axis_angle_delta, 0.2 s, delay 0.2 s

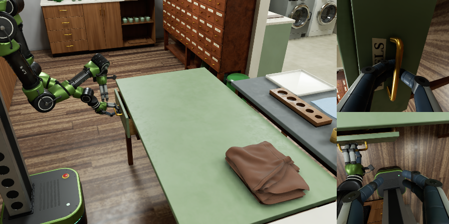R 472 -12 903, 0 -10 -99, -2 -99 10, 39, tips 0 -29 146, 12 28 147, -12 28 147. L 569 142 704, 93 -1 -37, -37 0 -93, 0, tips 0 3 143, 12 1 144, -12 -1 144. Base. Camera 320 -1504 1687, 29 80 -52, 94 -34 0

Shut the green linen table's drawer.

right gripper: 4.0; thumb: 0.0 0.0 0.0; index: 0.0 -0.1 0.0; middle: 0.0 -0.1 0.0
left position: 1.6 0.0 0.0; rotation: 0.16 0.83 0.53 0.2; thumb: 0.0 -1.6 -0.9; index: 0.0 1.1 -0.7; middle: 0.0 0.9 -0.5
base: 0.0 0.0 0.0
